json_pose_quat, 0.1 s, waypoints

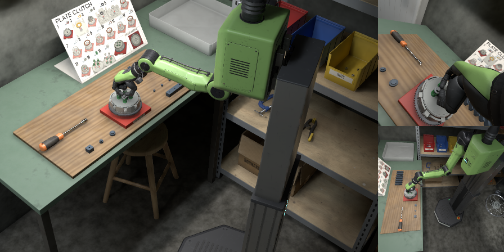R 555 -164 966, 1 0 -100, 100 -2 1, 0, tips 15 36 106, 20 53 108, 6 45 70, -10 41 62. Base. Camera -224 1238 2317, 24 -68 -69, -93 -37 4
{"arm": {"position": [0.555, -0.164, 0.966], "rotation": [0.003, 0.714, 0.700, 0.001], "gripper": 0.000, "thumb": [0.015, 0.036, 0.106], "index": [0.020, 0.053, 0.108], "middle": [0.006, 0.045, 0.070], "ring": [-0.010, 0.041, 0.062]}, "base": [0.000, 0.000, 0.000]}

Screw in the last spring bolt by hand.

{"arm": {"position": [0.554, -0.162, 0.966], "rotation": [0.004, 0.717, 0.697, 0.004], "gripper": 0.005, "thumb": [0.011, 0.033, 0.106], "index": [0.026, 0.058, 0.108], "middle": [0.006, 0.045, 0.069], "ring": [-0.010, 0.041, 0.061]}, "base": [0.000, 0.000, 0.001]}
